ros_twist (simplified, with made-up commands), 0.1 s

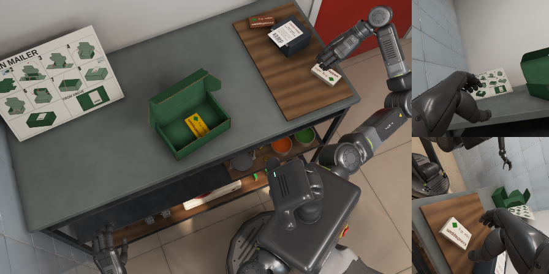R 277 -581 971, 37 -4 -93, 12 99 0, 75, tips 15 2 124, 21 91 125, 5 92 126, -13 92 121, -27 93 108. L 474 360 990, 59 -65 -49, -59 8 -81, 60, tips 15 -10 125, 21 -84 125, 4 -84 125, -12 -85 121, -28 -87 109. Base. Camera 87 348 2191, 28 -31 -91, -80 -61 -4

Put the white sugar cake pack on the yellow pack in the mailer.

right_twist: {linear: {x: -0.021, y: -0.012, z: -0.126}, angular: {x: -0.05, y: -0.24, z: 0.01}}
right_gripper: {position: 0.074}
right_thumb: {thumb_x: 0.000, thumb_y: 0.000, thumb_z: 0.000}
right_index: {index_x: 0.000, index_y: 0.000, index_z: 0.000}
right_middle: {middle_x: 0.000, middle_y: 0.000, middle_z: 0.000}
right_ring: {ring_x: 0.000, ring_y: 0.000, ring_z: 0.000}
right_little: {little_x: 0.000, little_y: 0.000, little_z: 0.000}
left_twist: {linear: {x: -0.006, y: -0.002, z: 0.003}, angular: {x: 0.00, y: 0.00, z: 0.00}}
left_gripper: {position: 0.059}
left_thumb: {thumb_x: 0.000, thumb_y: 0.000, thumb_z: 0.000}
left_index: {index_x: 0.000, index_y: 0.000, index_z: 0.000}
left_middle: {middle_x: 0.000, middle_y: 0.000, middle_z: 0.000}
left_ring: {ring_x: 0.000, ring_y: 0.000, ring_z: 0.000}
left_little: {little_x: 0.000, little_y: 0.000, little_z: 0.000}
cmd_vel: {linear: {x: 0.000, y: 0.000}, angular: {z: 0.00}}
